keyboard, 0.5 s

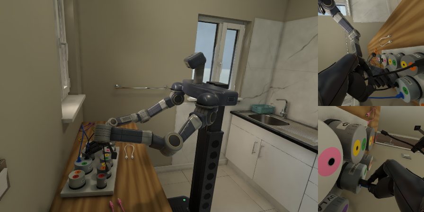R -385 562 936, -74 53 -41, 47 -1 -88, 0, tips 8 42 123, 16 58 127, 6 45 63, -10 42 56, -22 42 51. L -270 452 847, -64 64 43, -56 0 -83, 0, tips 18 -40 107, 19 -53 109, 7 -45 63, -10 -43 56, -22 -42 51. Base. Camera 1504, 2 26 97, 100 -6 0

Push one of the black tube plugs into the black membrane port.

R> d5 r16 s10 L> a1 B 0 0 -0.1
